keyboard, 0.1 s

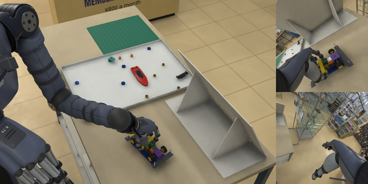R -191 542 339, 0 100 0, 90 0 -43, 96, tips 15 -12 123, 21 106 124, 4 106 125, -13 107 122, -28 104 102. L 34 970 721, 1 100 -1, -78 0 -63, 29, tips 12 -15 124, 24 -73 125, 6 -45 63, -10 -43 56, -22 -41 51. Base. Camera 1010, 0 70 71, 100 0 0

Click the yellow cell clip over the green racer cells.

L> f2 x15
